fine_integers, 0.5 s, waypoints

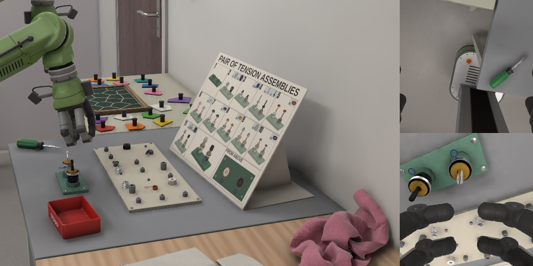R 420 -141 89, 22 -7 -97, 30 95 0, 20, tips 18 -18 131, 18 18 131, -18 18 130, -18 -18 130. L 369 198 201, -1 0 -100, 20 -98 0, 126, tips 18 74 147, 18 -74 147, -18 -74 147, -18 74 147. Base. Camera 261 -1535 587, 28 90 -32, 96 -29 2
41993,-14144,8886,4488,28715,-508,2028,1837,-1808,13077,1842,1820,13083,-1842,1776,13047,-1842,-1797,13045,36928,19795,20105,-31235,-3204,79,12610,1842,7400,14657,1842,-7408,14653,-1842,-7408,14653,-1842,7408,14653,0,0,0

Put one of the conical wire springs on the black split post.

41986,-14134,9344,4485,28727,-533,2787,1837,-2558,13727,1842,2570,13733,-1842,2576,13697,-1842,-2597,13695,36924,19796,20108,-31236,-3205,72,12610,1842,7402,14657,1842,-7409,14653,-1842,-7409,14653,-1842,7410,14653,-10,-7,-1
